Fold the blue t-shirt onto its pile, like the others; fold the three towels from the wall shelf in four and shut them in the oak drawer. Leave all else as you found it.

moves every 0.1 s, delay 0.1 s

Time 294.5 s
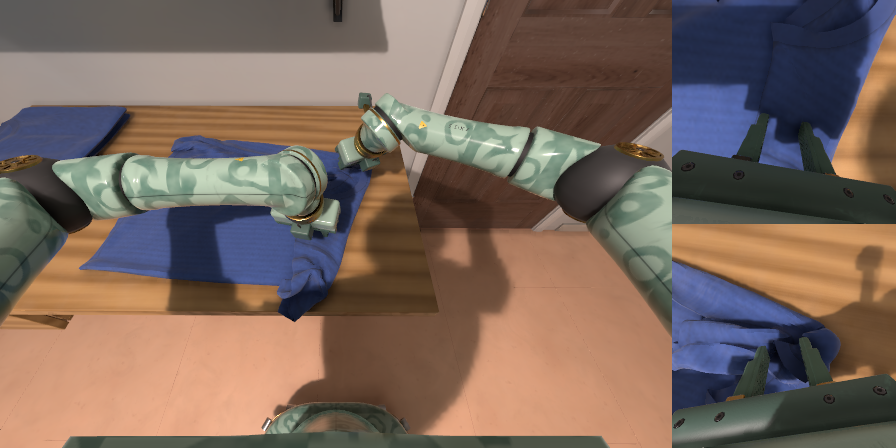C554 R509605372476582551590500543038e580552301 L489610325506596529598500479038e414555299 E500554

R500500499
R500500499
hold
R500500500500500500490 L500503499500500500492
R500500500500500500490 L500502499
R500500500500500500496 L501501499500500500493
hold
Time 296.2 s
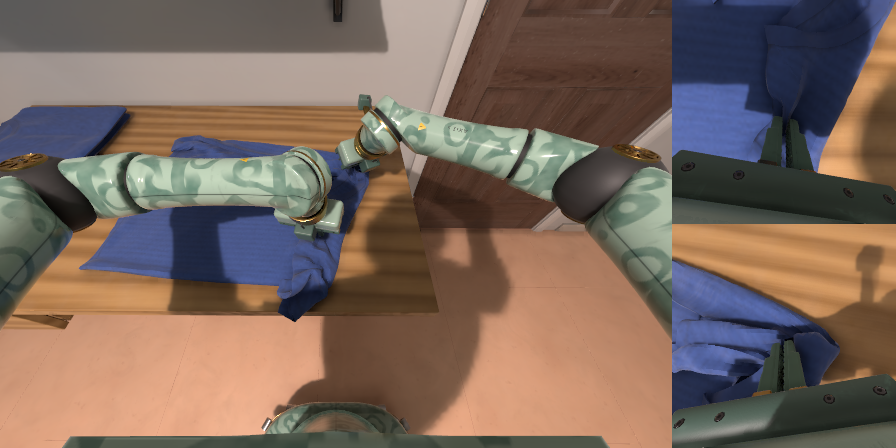C554 R509606372476582551590500543003e580553301 L491609324506595529598500480006e416554299 E500554

R500497499 L502499499
R503488499 L504488497
R505479499 L506477496
R504483499 L505481498
L502493499
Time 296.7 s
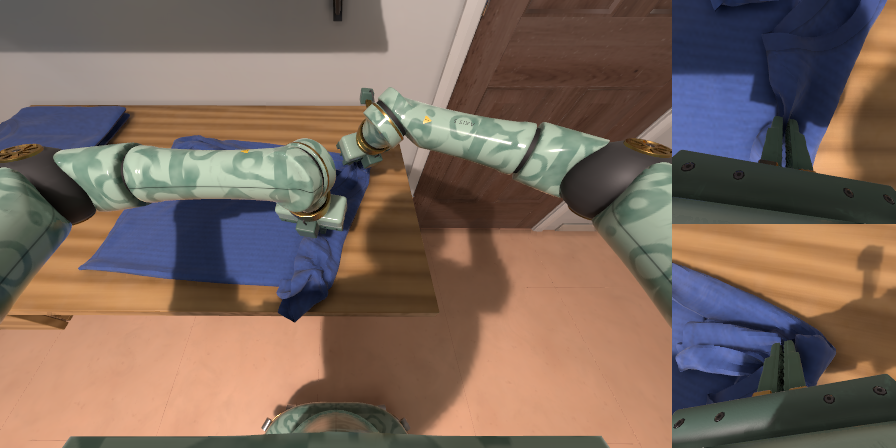C554 R510601371476582551590500543003e582550301 L492604323506596529598500479006e417551300 E500554

hold
hold
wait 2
R500499500
R501498500 L502499499
R508495500500501500500 L509494496
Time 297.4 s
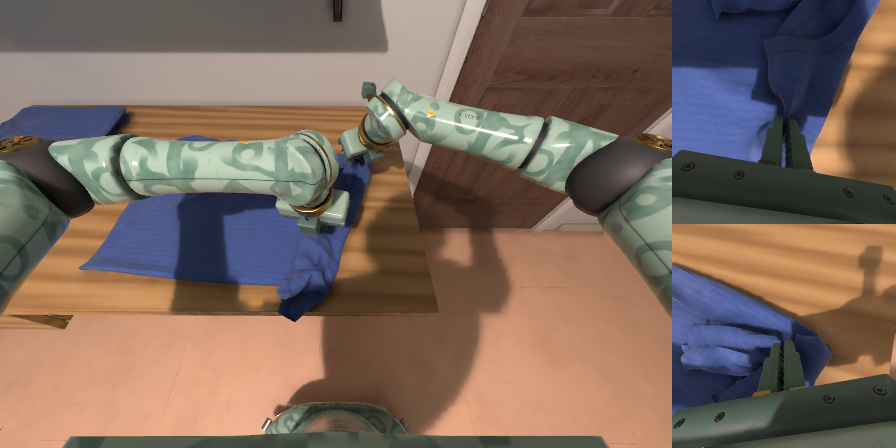C554 R510600371476582551590500543003e582549301 L493603323506596529598500479006e418550301 E500554

R515492500500502500500 L517489494
R518491501500502501500 L522488493
R519491501500502500500 L522488492
R518491501500502500500 L522488492
R518492501500502500500 L521489492
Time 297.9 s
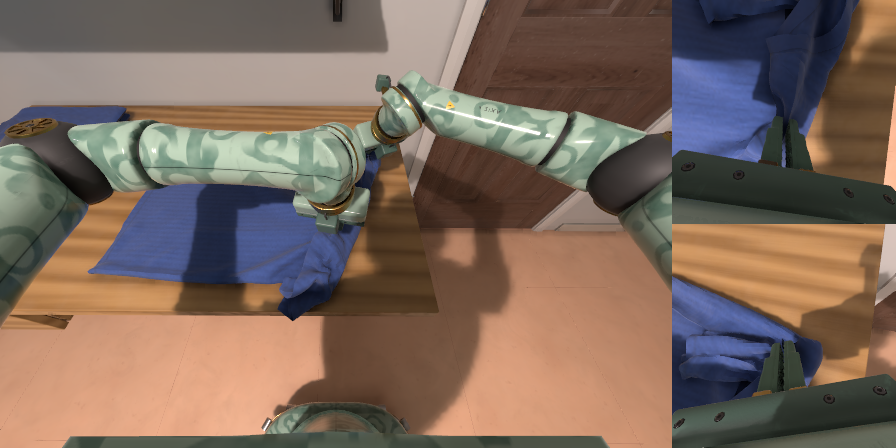C554 R518596372477582552591500541003e588547299 L501598321506596529598500480006e426545304 E500554

R518500501500503500500 L521498493
R516509500500504500500 L520508494
R516513500500504500500 L519513494
R516513500500503500500 L519513494
R516513500500503500500 L519513493
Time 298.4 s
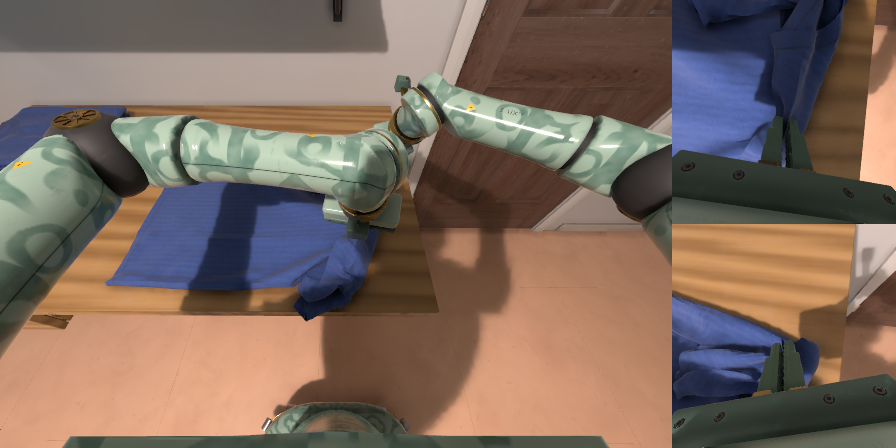C554 R527598373480582553594500535003e593548297 L513599317506596529598500480006e437545305 E500554

R516513500500503500500 L519513493
R517513500500504500500 L519513493
R515512500500504500500 L518512494
R509507500 L511507496
hold
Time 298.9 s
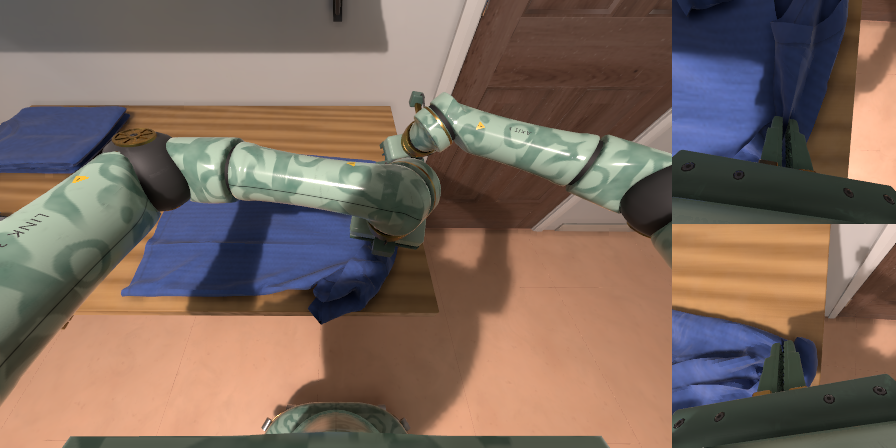C554 R535605373483583554596501530003e597552294 L523606314506596529598500480006e448550304 E500554

R500500500
hold
hold
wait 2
L500500499
R497491499501500500500 L498494499
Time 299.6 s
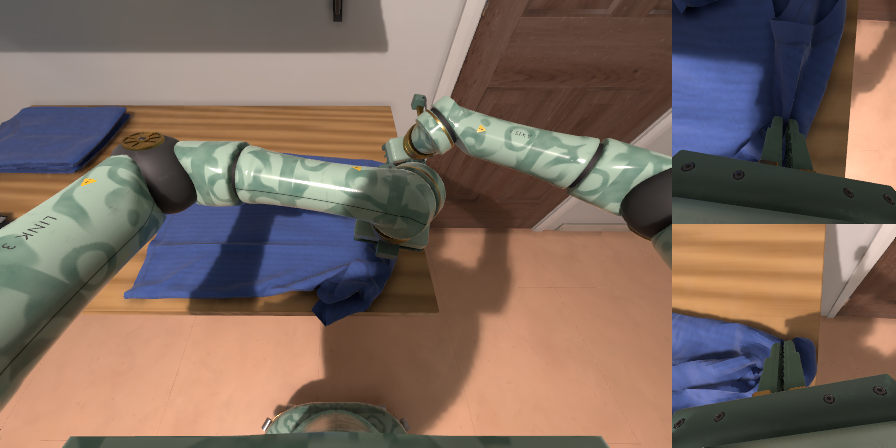C554 R536606373483583554596500529003e598552294 L524607314506596529598500479006e449550304 E500554

R491477499502500500500 L494483498
R486467499503500501500 L491475498500500499500e490487503
R484465499504500501500 L490473498
R485464500504500501500 L491473499499500499500
R485464500503500501500 L491474498
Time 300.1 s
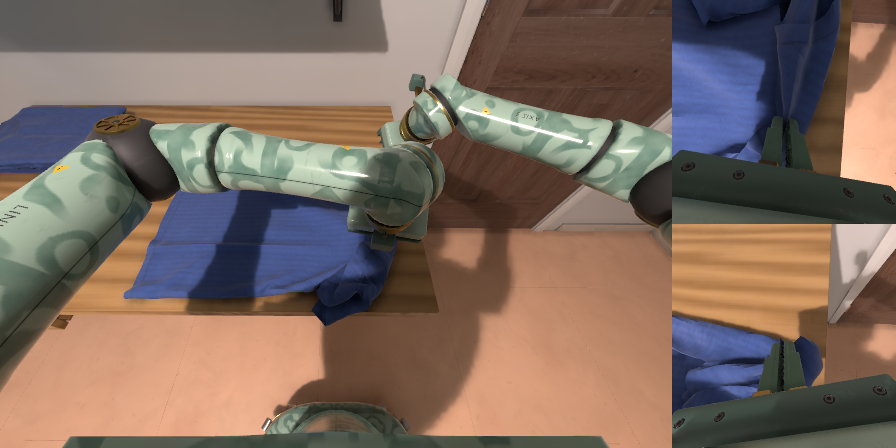C554 R531594373482580557596500529003e597547295 L520598313507595529598499480006e445545305 E500554

R484465499503500501500 L491473498500500499500
R484465498503500501500 L491473498500500499500
R484464499504501501500 L490471498500501499500
R483463499505502501500e490480505 L488469499501502498500
R481462499506502502500e489479504 L487466499501502497500
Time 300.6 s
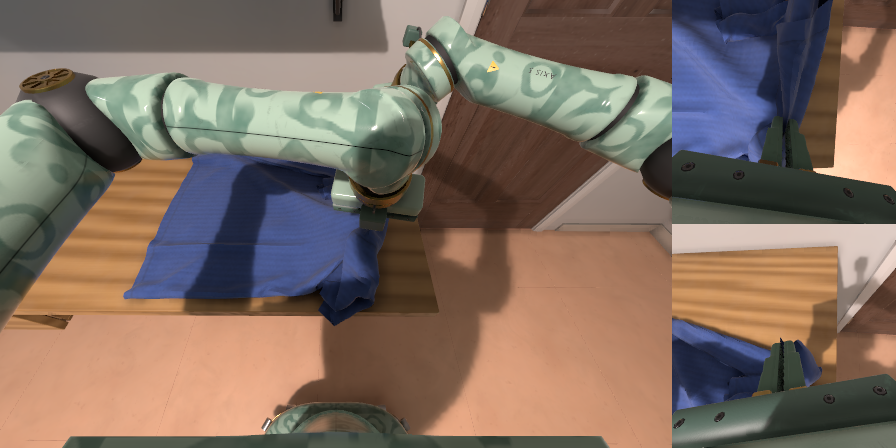C554 R523575373481576562596500529003e593538298 L515583313509595529598497479006e439534305 E500554

R480462499507502502500 L486465498501502496500
R481461499507502501500 L487465498501503496500
R481463499507502501500 L487466498501503497500
R481462500507502502500 L487465499502503497500
R481461499506502502500 L487465498502502496500e482486494
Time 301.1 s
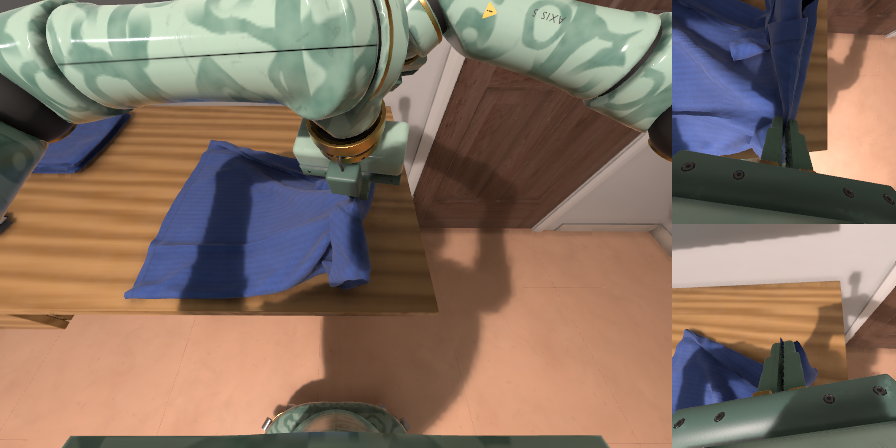C554 R512555373482568571597499525003e586528300 L508565312517594530596491474006e428524303 E500554

R481461499506503502500 L487465498501502496500e483488494
R481462499507503502500e483474499 L487466498501503497500
R481462499507502502500e483472497 L487466498501503497500
R481461498507502502500e482473496 L487465498502503497500
R485471498505502501500e485482497 L490473499501502497500
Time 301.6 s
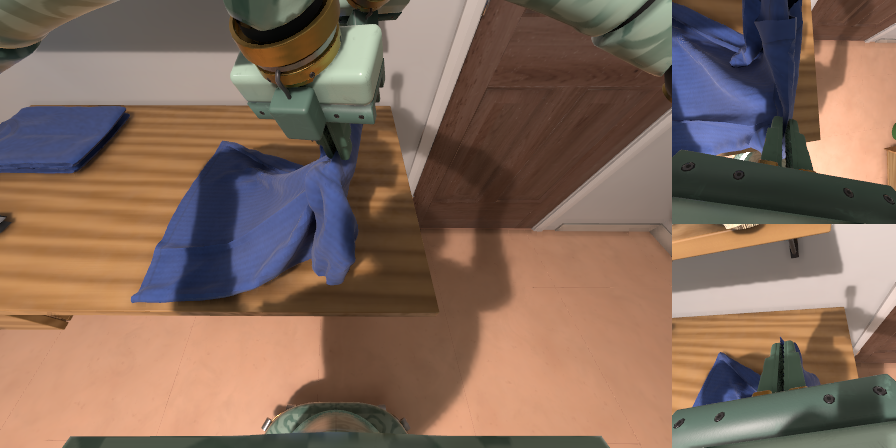C554 R502534372483558580598500521003e577515300 L501546312525591532594485469006e418516299 E500554

R493486500503501500500e493491498 L495487499
hold
L501500499
hold
hold
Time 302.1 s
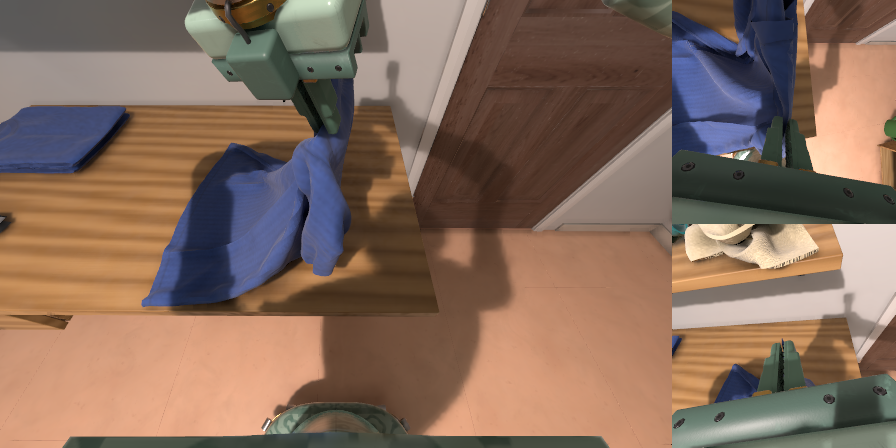C554 R498527372484554583598500519003e573510299 L498538311528590533593483467006e415514297 E500554

hold
hold
hold
hold
hold
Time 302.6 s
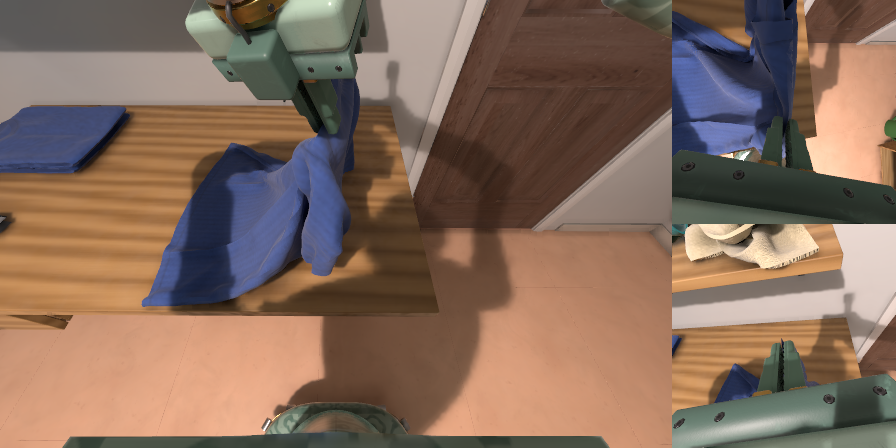C554 R498527372484554583598500520003e573510299 L498539311528590533593483467006e415514297 E500554

hold
hold
hold
hold
hold
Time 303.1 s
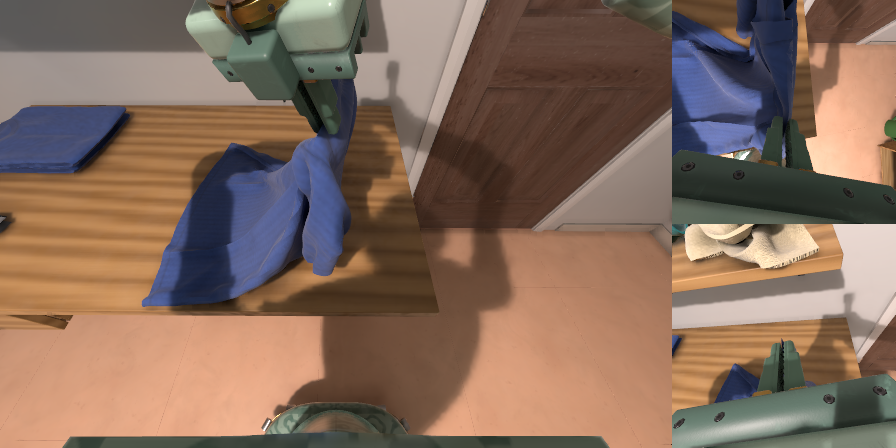C554 R498527372484554583598500520003e573510299 L498539311528590533593483467006e415514298 E500554

hold
hold
hold
hold
hold
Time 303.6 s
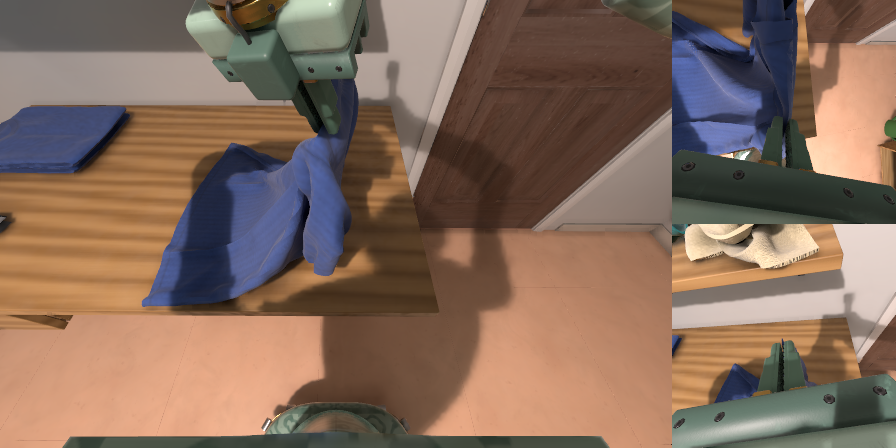C554 R498527372484554583598500520003e573510299 L498539311528590533593483467006e415514297 E500554

hold
hold
hold
hold
hold
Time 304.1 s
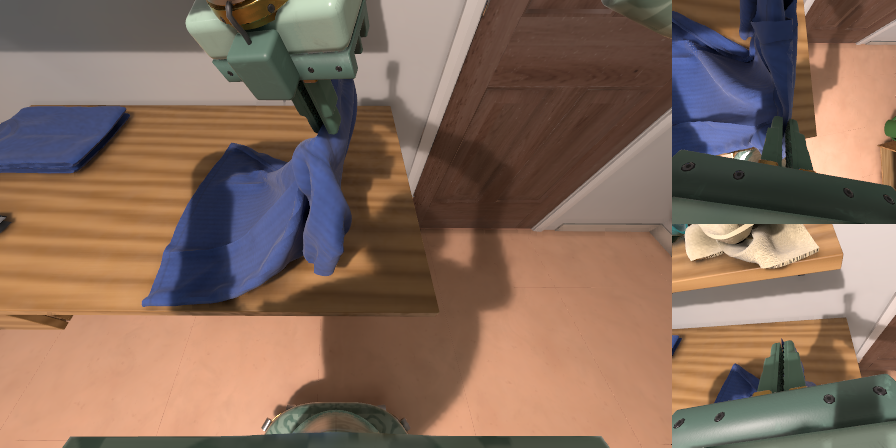C554 R498527372484554583598500520003e573510299 L498539311528590533593483467006e415514297 E500554

hold
hold
hold
hold
hold
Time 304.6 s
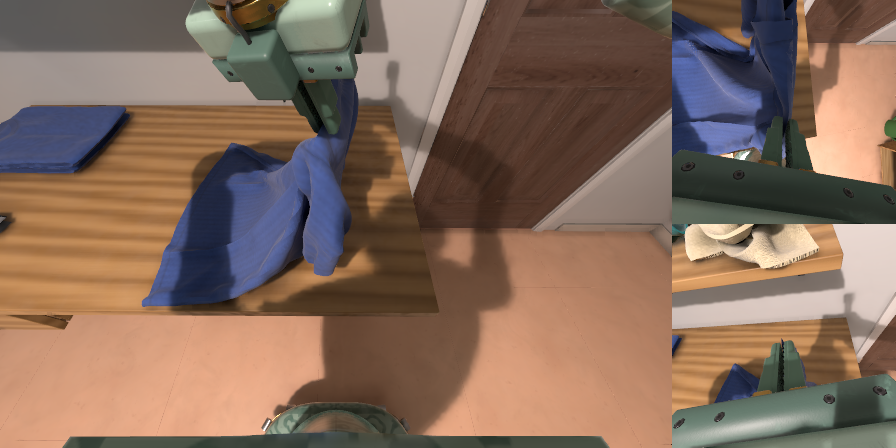C554 R498527372484554583598500520003e573510299 L498539311528590533593483467006e415514297 E500554

hold
hold
hold
hold
hold
